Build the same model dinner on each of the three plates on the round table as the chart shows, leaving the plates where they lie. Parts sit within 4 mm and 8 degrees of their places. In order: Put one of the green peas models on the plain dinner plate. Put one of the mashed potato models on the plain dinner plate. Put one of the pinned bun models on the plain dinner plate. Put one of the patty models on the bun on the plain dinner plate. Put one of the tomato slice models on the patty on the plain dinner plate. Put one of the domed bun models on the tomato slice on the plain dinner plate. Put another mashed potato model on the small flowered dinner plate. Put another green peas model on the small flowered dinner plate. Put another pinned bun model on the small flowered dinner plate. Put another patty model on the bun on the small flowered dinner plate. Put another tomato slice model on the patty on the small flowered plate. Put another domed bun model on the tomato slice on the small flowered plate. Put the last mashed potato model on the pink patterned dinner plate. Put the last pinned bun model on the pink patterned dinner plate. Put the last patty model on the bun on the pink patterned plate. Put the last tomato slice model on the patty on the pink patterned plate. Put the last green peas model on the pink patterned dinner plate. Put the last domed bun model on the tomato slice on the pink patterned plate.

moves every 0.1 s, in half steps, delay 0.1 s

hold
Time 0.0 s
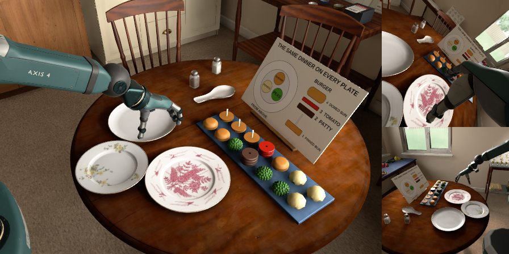C541 R478654425500600500582500557096t515488623i524605624m506606625e389566360

hold
Ri501500500
Ri502500500m501500500
Rm502500500
Rm502500500
hold
Ri501500500
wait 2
R500498500
R500492500e500492500
R500482500e500482500
R500474500e500472500
R500466500e500464500
R500460500e500460500
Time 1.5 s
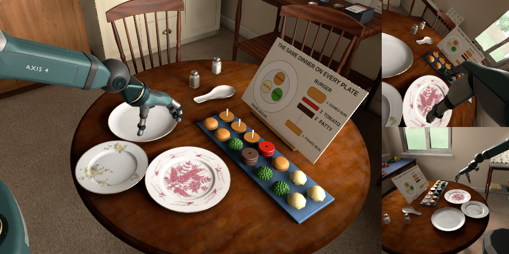C541 R478650425500600500582500557096t515488623i524605624m506606625e389562360

R500452500e498458499
R500448500e497458498
R500452500e498458499
R500458500e500458500
R500460500e500458500
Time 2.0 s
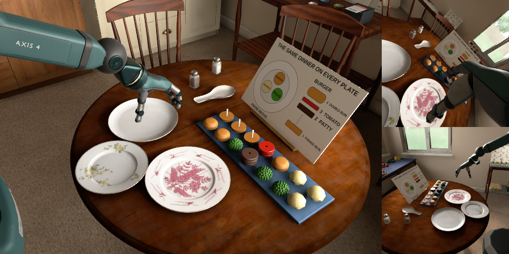C541 R478637425500600500582500557096t515488623i524605624m506606625e389551359

R500458500e500458500
R500456500e500458500
R500460500e502458501
R500460500e502458501
R500456500e500458500
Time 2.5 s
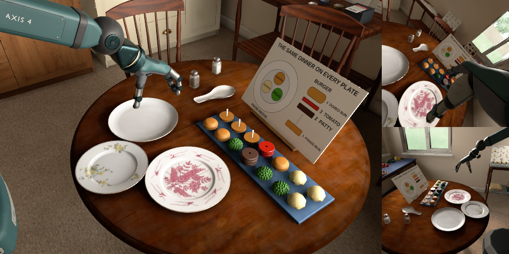C541 R478626425500600500582500557096t515488623i524605624m506606625e389540359

R500458500e500458500
R500458500e500458500
R500460500e500458500
R500456500e500458500
R501458498e500458500
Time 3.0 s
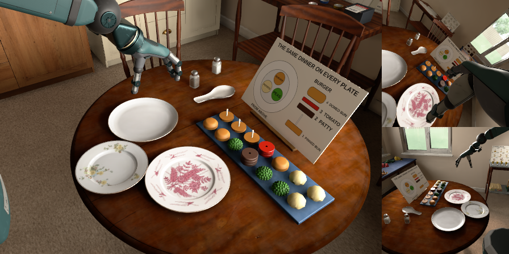C541 R478615425500600500582500557096t515488623i524605624m506606625e389528359

R501458498e500458500
R500458500e500458500
R500458500e500458500
R500458500e500458500
R500460500e502458501
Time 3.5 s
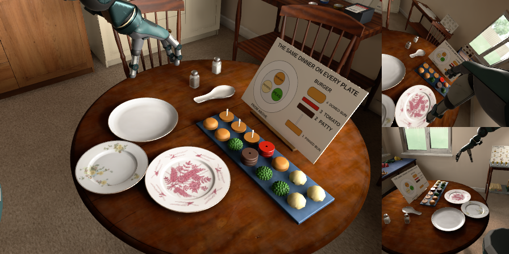C541 R478603425500600500582500557096t515488623i524605624m506606625e389517359

R500458500e502458501
R500458500e500458500
R500458500e500458500
R500460500e500458500
R500460500e500458500
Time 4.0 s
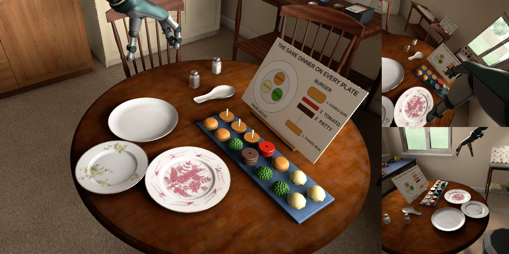C541 R478592425500600500582500557096t515488623i524605624m506606625e389505359

R500462500e502458501
R500468500e503458502
R500476500e503468502
R500486500e502482501
hold
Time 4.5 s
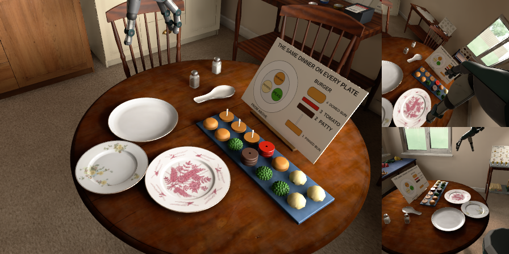C541 R478582425500600500582500557096t515488623i524605624m506606625e389494360

hold
hold
hold
R511508497500502500500t500505501i500493501m500494500
R523518493500504500500t500511501i500485501m500488500
R537530489500506500500t500513501i500486501m500488500
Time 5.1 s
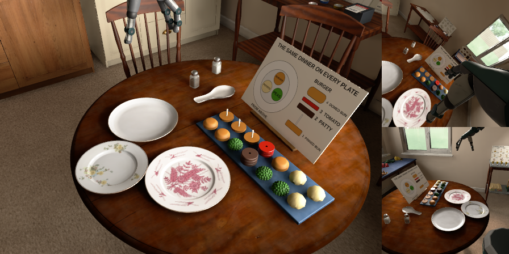C541 R478583425500600500583500556096t515489623i524604625m506605625e390494360

R549542485500508500500t500513500i500489500m500488500
R561552483500510500500t500510500i500496500m500490500
R571560479501512498500t500505500i500496500m500495500
R576566478501512498500i500500499m501500500
R578566474500512500500t500508500i500496500m500497500
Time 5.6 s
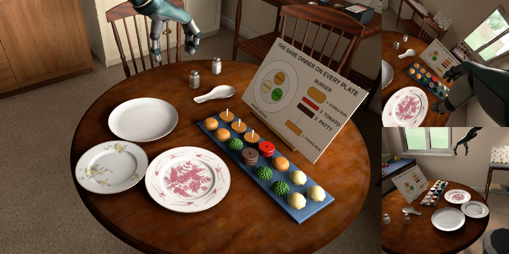C541 R492595421500600500587500550066t515506624i524588626m506588625e403498366

R578566474500512500500t500501500i500499500m500499500
R577566476501510498500t500508500i500495501m500495500
R575566475501510498500t500498500i500501500m500499500
R573562476501508498500i500501500
R563554479501508498500t500496500
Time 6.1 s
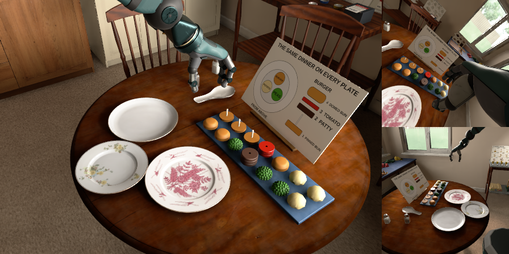C541 R513613415499600500592501540057t515512625i524584626m506585625e422509371

R552544482501506498500
R536532486
R524522491500502500500
R513510494
hold
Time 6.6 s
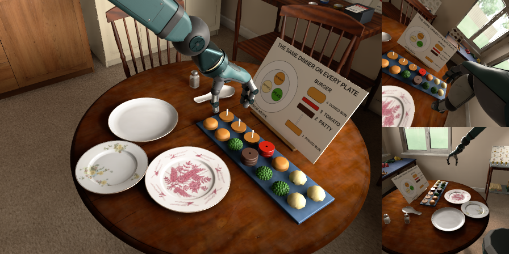C541 R525624411499600500593501535062t515508625i524586626m506585625e434519373

R498500499501500498500
R498500499
hold
hold
hold
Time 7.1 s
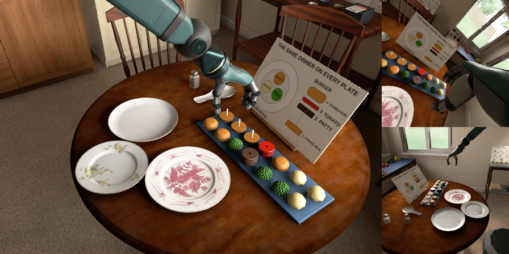C541 R526624411500600500594500535062t515508625i524586626m506585625e434519372

B503500500
B511500500
B524500500
B537500500
B547500500
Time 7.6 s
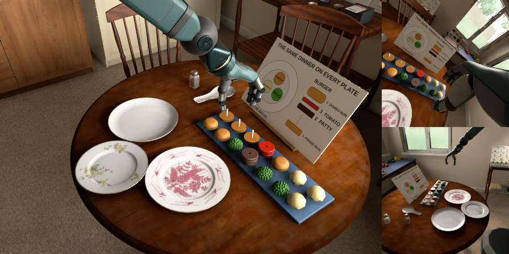C541 R531624415500600500594499535062t515508625i524586626m506585625e438519375

B555500500
B560500500
B564500500
B564500501
B561500501
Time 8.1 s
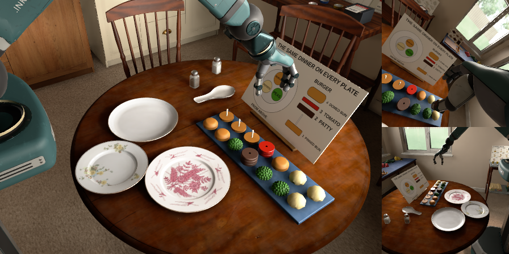C541 R557624433500600500594500535062t515508625i524586626m506585625e462519392

B556500500
B549500500
B540500500
B528500500
B515500500
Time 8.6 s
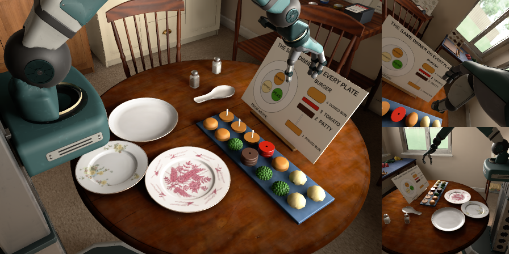C541 R579625449500600500594500535062t515508625i524586626m506585625e486519409

hold
hold
hold
hold
hold
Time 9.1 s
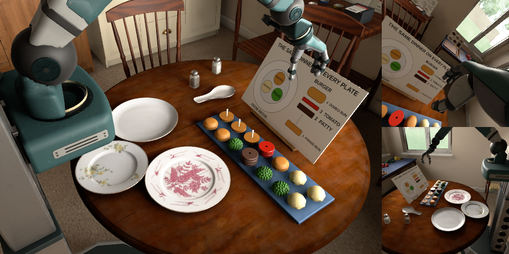C541 R581624450500600500594500535062t515508625i524586626m506585625e489519411

hold
hold
R498512492
R496526484500502500500
R493542473500504500500
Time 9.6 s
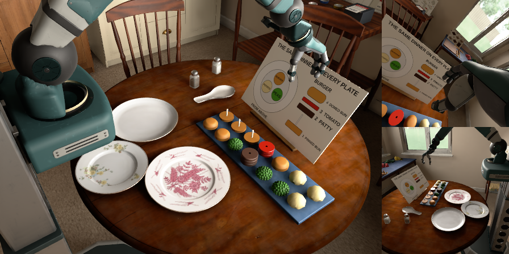C541 R581626449500600500594500535062t515508625i524586626m506585625e489519411

R489556463500506500500
R487570455500508500500
R485580447500508500500
R484586444500508500500
R484588441500510500500
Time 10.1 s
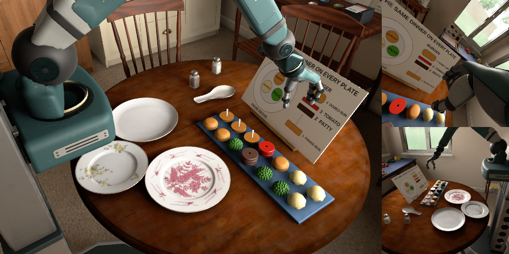C541 R577644437500600500596500529062t515508625i524586626m506585625e494524409

R484586441500510500500
R484586441500510500500
R484588441500510500500
R484588441500510500500
R485584442500510500500
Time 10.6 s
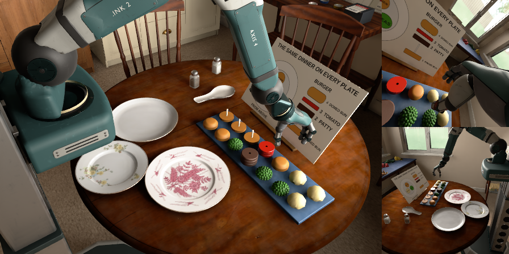C541 R573668422500600500598500520062t515508625i524586626m506585625e504536405

R486580445500510500500
R487572451500508500500
R490560459498506499500
R491542469500504500500
R493528480500504500500
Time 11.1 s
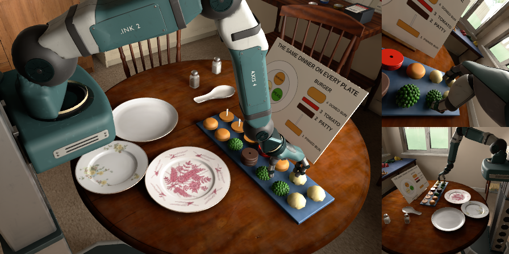C541 R569687410500600500599500512062t515508625i524586626m506585625e511550399

R497514489
hold
hold
hold
R497512498
R495524497
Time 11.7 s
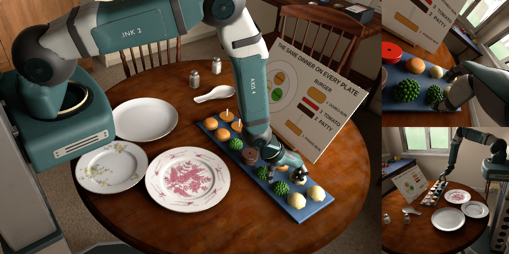C541 R569690408500600500599500511062t515508625i524586626m506585625e512553398

R497530498
R498530499
R498526499
R500518500
R500510500
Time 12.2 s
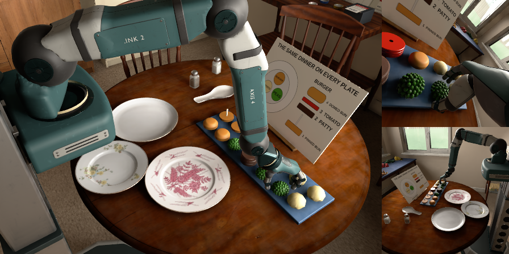C541 R568697407500600500599500511062t515508625i524586626m506585625e514560398

hold
hold
Rt500505500i500495500m500495500
hold
Rm500495500
Rt500504500i500495500m500495500
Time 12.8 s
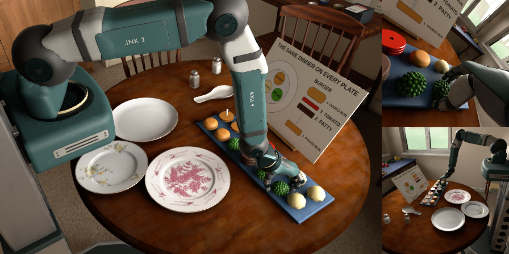C541 R568698407500600500599500511056t515511625i524582626m506582625e514561398

Rt500504500i500495500m500495500
Rt500504500i500495500m500495500
Rt500501500i500499500m500499500
Rt500506499i500498499m500498499
Rt501512498i499496499m500495498
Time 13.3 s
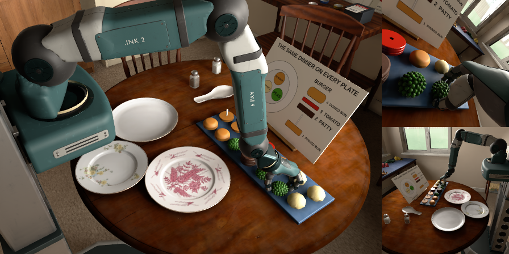C541 R568698407500600500599500511050t515513625i524578626m506578626e514561398

Rt501515498i499494499m500493498
Ri499493499
R500500500t500515498i499492499m500492498
hold
hold
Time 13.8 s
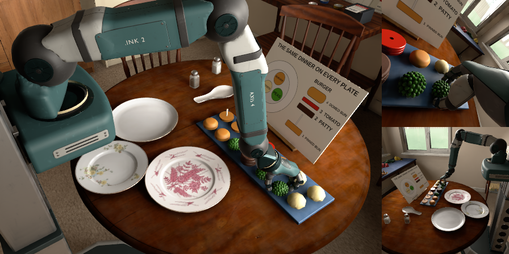C541 R568698407500600500599500511047t515515624i524577625m506578625e514561398

R499484502
R496468502
R479460511500498500500
R459458522500494500500
R439460536500490500500
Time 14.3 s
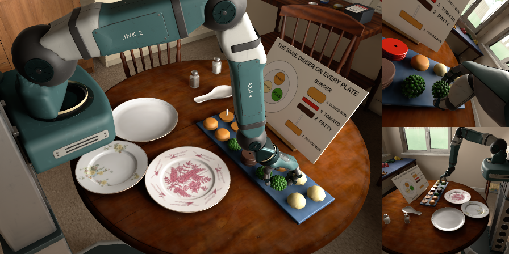C541 R565692409500600500599500512047t515515624i524577625m506578625e513556399

R423468547500488500500
R412478555500484500500
R407486559499482502500
R408492561501482503500
R409496562502480501500
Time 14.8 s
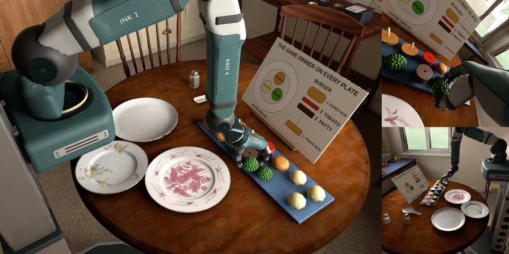C541 R543685422500600500597500526047t515515624i524577625m506578625e508545408

R408500564500478500500
R406502565500476500500
R406504565499474502500
R407506566499472502500
R409506567502472501500
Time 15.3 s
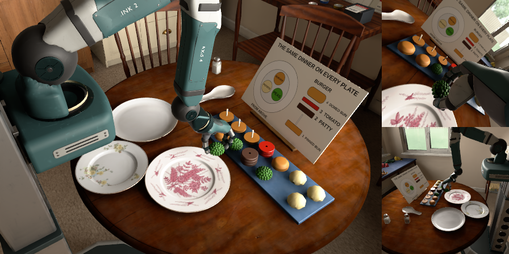C541 R518685438500600499589500547047t515515624i524577625m506578625e502544423

R409506567502472501500
R407508566502468501500
R407508566500468500500
R406508565500466500500
R406506565502466501500
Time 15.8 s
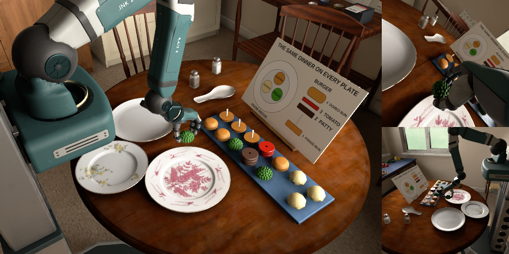C541 R494687455500600500572500570047t515515624i524577625m506578625e490547443

R406506565502466501500
R407506566501466503500
R407508566499466502500
R409508562500466500500
R419510554502472501500
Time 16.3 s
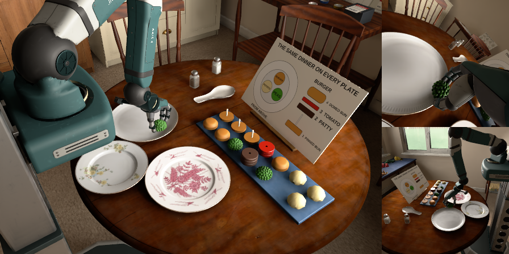C541 R470689471500600499546500589047t515515624i524577625m506578625e471549459

R433510546502478501500
R449508535502484501500
R465506523500488500500
R481504512
hold
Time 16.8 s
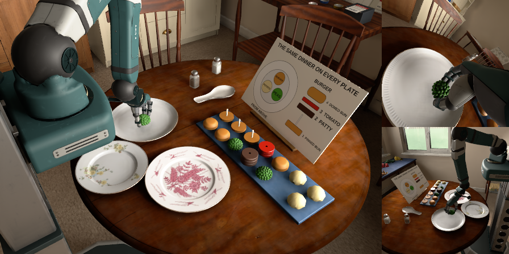C541 R456691481500600500530500595047t515515624i524577625m506578625e456551466

hold
hold
R499510502500500500500t502515498i500493499
R499522502
R501528503
R500530500
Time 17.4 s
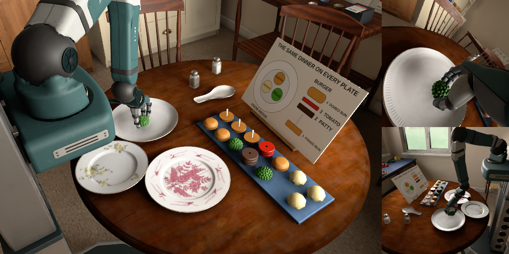C541 R456693481500600500530500596047t516515624i524577625m506578625e455554467

R500524500
R500516500t501511499i499495500m500494499
Rt500504500i500498500m500498500
Rt500499500i500501500m500501500
Rt500497500i500503500m500503500
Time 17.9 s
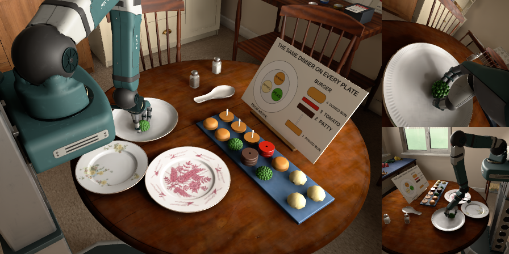C541 R456699482500600500530500596048t516514624i524577625m507578625e456560469

Rt500497500i500504500m500504500
hold
hold
R500484500
R501468498
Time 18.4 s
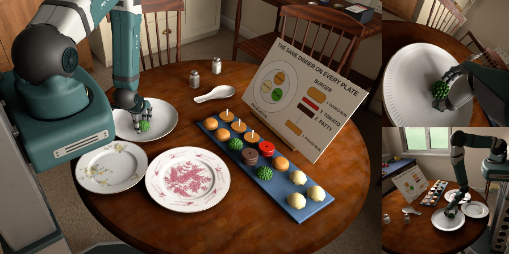C541 R456699481500600500530500596055t516511624i524581625m507582625e456559469

R508462495500502500500
R521466489500506500500t499497500i499504500m500504500
R542476481500514500500
R562488470500522500500
R581496457500528500500t500499500i500501500
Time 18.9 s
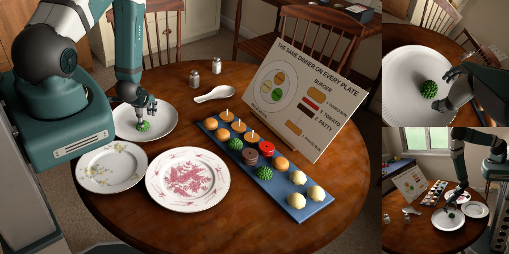C541 R462690479500600500537500593061t515509625i524585625m507585625e459551465

R596498452500532500500
R602496449500534500500
R605492448498534499500
R605488448498532499500
R603486447499532497500
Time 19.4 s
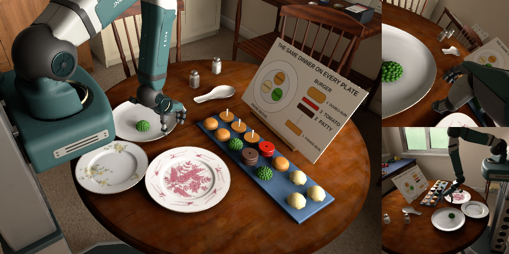C541 R487689466499600500563501578062t515508625i524585625m507586625e479550454

R604486446501532498500
R604488446500530500500
R604490446498528499500
R603490445498526499500
R603490445500526500500
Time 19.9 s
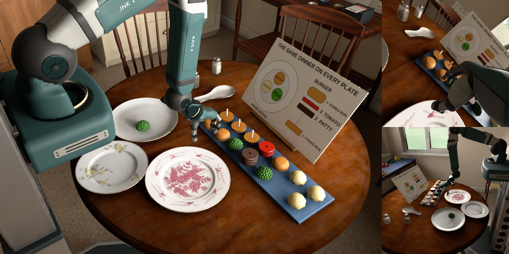C541 R515686453500600500582500557062t515508625i524585625m507586625e494545436

R603492445500526500500
R603496445498524499500
R603498445499522497500
R603498445499520497500
R603500445498518499500
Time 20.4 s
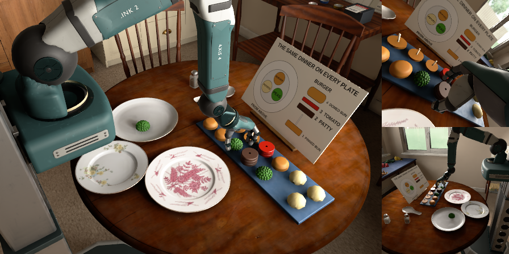C541 R542684439500600500593500538062t515508625i524585625m507586625e503545420

R602502446500518500500
R602504446500518500500
R599508447500516500500
R597510451499514497500
R587514456499510497500
